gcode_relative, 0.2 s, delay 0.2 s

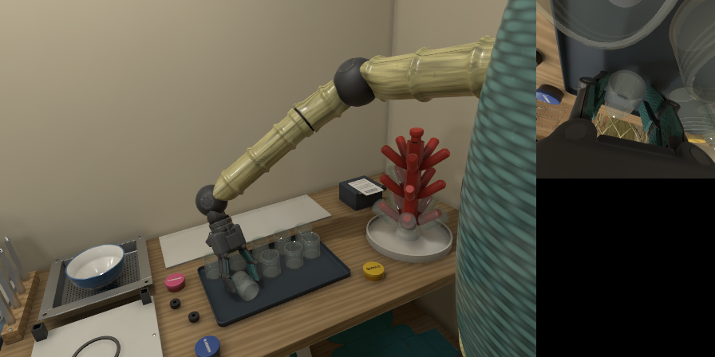R 702 29 38, -50 6 -87, -13 -99 0, 61. Camera 72 430 673, 70 -58 -42, -67 -74 -9

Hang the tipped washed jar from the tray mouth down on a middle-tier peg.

G91 G1 X0.2 Y-0.2 Z3.3 A0.0 B0.0 C0.0 S40.6
